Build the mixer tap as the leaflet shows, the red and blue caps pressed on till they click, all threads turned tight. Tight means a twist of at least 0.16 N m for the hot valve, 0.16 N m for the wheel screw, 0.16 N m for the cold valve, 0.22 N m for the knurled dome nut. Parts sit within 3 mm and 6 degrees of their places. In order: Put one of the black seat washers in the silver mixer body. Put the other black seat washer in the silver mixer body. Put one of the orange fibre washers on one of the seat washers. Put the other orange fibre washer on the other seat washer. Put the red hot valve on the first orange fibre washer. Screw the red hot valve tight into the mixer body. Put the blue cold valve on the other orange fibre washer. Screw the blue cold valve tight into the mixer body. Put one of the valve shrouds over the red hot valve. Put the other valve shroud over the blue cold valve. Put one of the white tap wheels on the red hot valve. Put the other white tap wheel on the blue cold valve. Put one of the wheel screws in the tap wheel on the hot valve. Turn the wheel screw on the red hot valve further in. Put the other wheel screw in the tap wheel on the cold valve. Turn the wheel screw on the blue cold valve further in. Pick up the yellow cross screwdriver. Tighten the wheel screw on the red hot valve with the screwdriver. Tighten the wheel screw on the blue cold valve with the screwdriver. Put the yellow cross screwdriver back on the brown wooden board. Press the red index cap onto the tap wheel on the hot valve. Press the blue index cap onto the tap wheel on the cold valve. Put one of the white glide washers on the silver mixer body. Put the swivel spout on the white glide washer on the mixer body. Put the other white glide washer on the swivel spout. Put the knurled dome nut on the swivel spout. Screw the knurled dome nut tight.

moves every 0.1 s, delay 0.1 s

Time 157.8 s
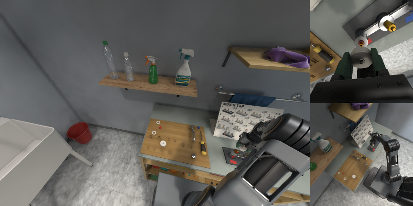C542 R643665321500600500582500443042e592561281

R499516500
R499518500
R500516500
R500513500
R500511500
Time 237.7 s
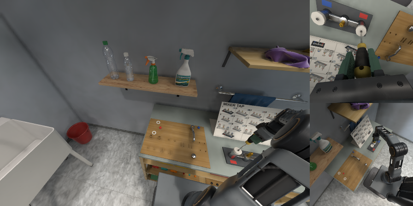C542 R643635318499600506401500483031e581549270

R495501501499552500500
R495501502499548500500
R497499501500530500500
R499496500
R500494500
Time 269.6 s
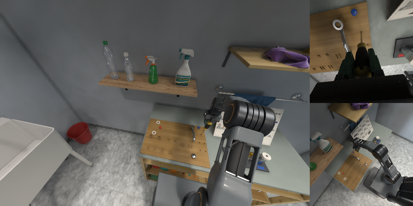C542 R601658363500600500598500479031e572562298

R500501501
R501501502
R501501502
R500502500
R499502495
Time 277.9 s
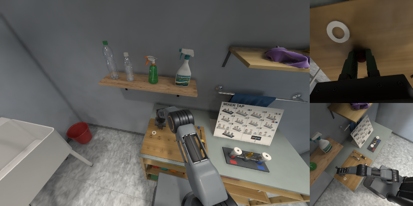C542 R515699382500600501599500483021e530593319

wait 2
R505490497
R512480494
R526476489
R538479483
R544483480
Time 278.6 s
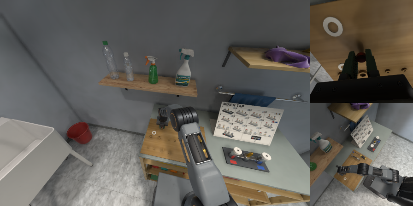C542 R520692379500600501599500483020e534585317

R546486478
R547488478499501499500
R547489478
R547490478
R548490478
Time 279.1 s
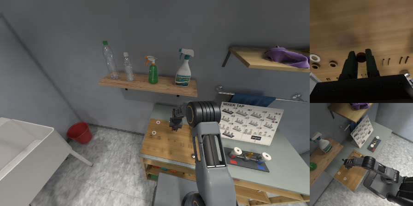C542 R545684367500600501598500482020e547571310

R548490479
R547490478500501500500
R547490478
R547490478
R548490478
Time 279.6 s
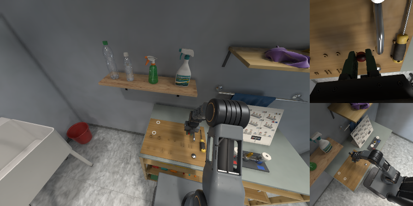C542 R569679356500600501598500481020e560563302

R548490478
R547490479
R547490479499501500500
R548490479
R548490479
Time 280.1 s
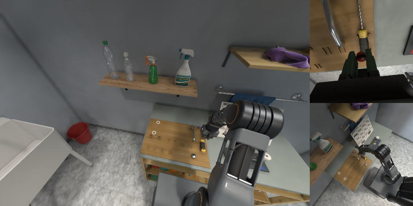C542 R597673343500600500598501481020e572559294

R547490478500501499500
R547490478
R548490479
R547491479
R546493479
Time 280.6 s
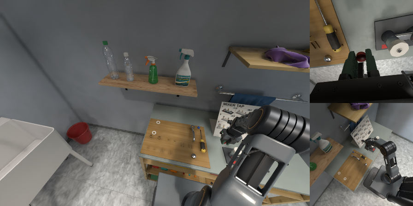C542 R623668331500600500598500480020e583558286

R542497481
R531503486500501500500
R519508492
R509506497
R503502499
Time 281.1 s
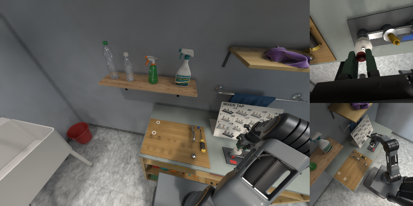C542 R642667322500600500598500479020e592562282

hold
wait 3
R499500500
hold
hold
hold
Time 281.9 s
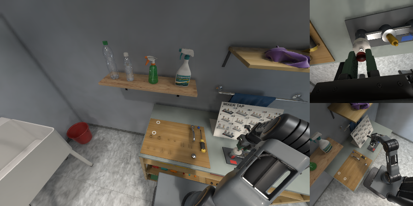C542 R643668322500600500598500479020e593562282

R500501500
R499503499
R499505499
R499506499
R500505499
R500505498
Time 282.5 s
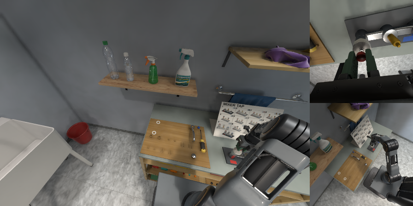C542 R642670321500600500598500479020e593563282

R499506498
R499506499
R500505500
R500505500
R500505500
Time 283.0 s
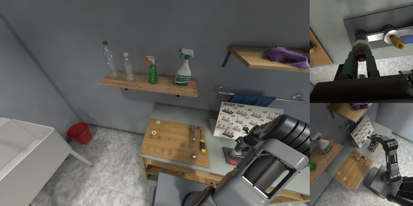C542 R642673321500600500598500479020e594564283

R500505500
R500504500
R500503500
R500504500
R500506500
R500507500
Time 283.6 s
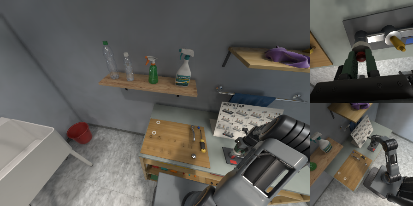C542 R643675321500600501598500479020e595565284

R500509500
R500509500
R500510500
R500511500
R500501500
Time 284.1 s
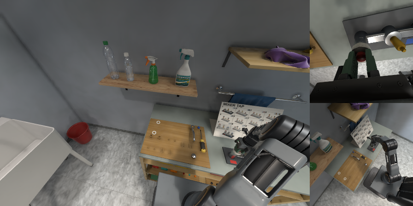C542 R643675321500600501598500479020e596566284

hold
hold
hold
R500501500
hold
R500500500
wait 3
R500500500500500500510
hold
hold
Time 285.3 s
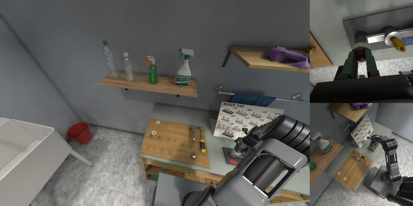C542 R643675321500600500598500479020e595565283

hold
hold
hold
R499497501
R498490502500498500500
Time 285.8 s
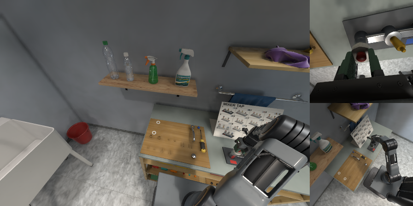C542 R643675321500600500598500479030e595565283

R494485507500496500500
R487489518500493500500
R480497529500491500500
R475504537500489500500
R473508539500488500500
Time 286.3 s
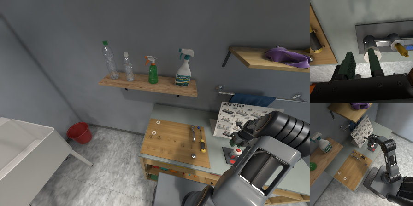C542 R636671330500600500600500491030e591564286

R473511539500487500500
R473513540500487500500
R473514540500488500500
R473514539500488500500
R473514539501487500500
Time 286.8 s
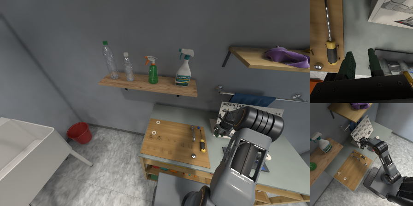C542 R621677352500600499599500514030e585571298

R473514539501487500500
R473514539500488500500
R474515538500488500500
R476517536501488500500
R480517529501490500500
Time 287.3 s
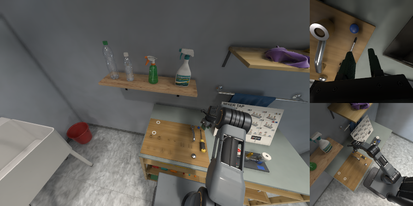C542 R606685374501600499593500538030e579583311

R487516519501493500500
R493513510500495500500
R498507504
hold
hold
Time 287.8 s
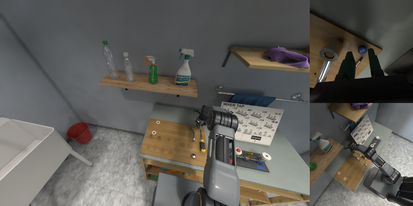C542 R601692381501600499588500547030e575593317

hold
R500500500
hold
R501505500
R501511501501500501500
R501514501
R501513500
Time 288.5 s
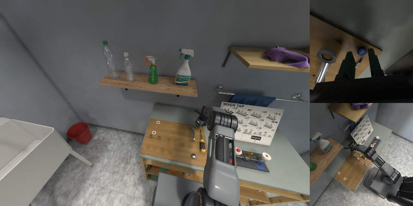C542 R601694381500600500588500547030e576595317

R500509500
R500505500
hold
R500501500
R500500500500500500480
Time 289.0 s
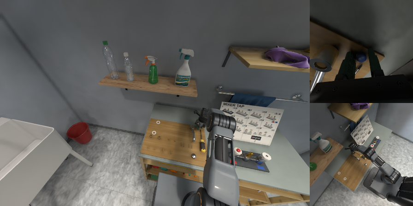C542 R602698381500600501588500547030e576598318

hold
R500501500
hold
hold
hold
hold
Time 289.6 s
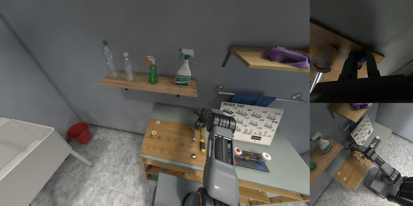C542 R602699381500600501588500547021e576598318

hold
R501489499500502500500
R503476496500504500500
R509467489500505500500
R516465481499507500500
R523469472499508500500
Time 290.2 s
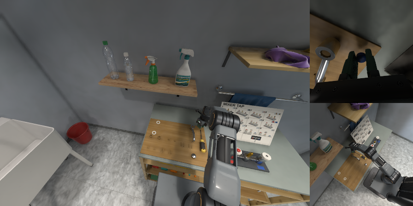C542 R603690379500600501591500542020e577591315

R528475466500508500500
R531482463500509500500
R532487462499509500500
R533490462499509500500
R535491463500509500500
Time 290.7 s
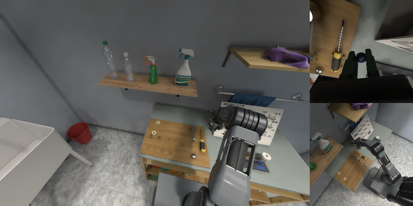C542 R618678361500600501596500527020e583575304

R536492464500508500500
R537492465499508500500
R538491467499509500500
R540491469500509500500
R541492470500508500500
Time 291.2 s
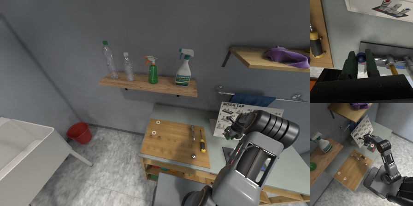C542 R638673341500600500599500511020e592571293

R541492471500508500500
R543492472500509499500
R543492473499509499500
R544492474499508500500
R544493475500508500500
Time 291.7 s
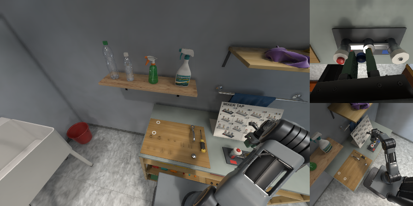C542 R661668325500600500600500494020e602573284

R542495476500508500500
R539498478500508499500
R529505484500506499500
R517509491500504500500
R507506497
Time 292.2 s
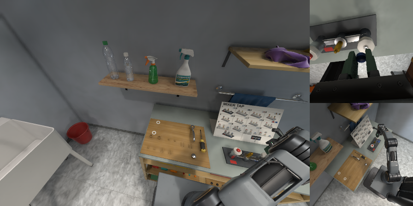C542 R682667313500600500598500480020e612584278

R502502499
R500500500500500499500
R500500500
hold
R500500500
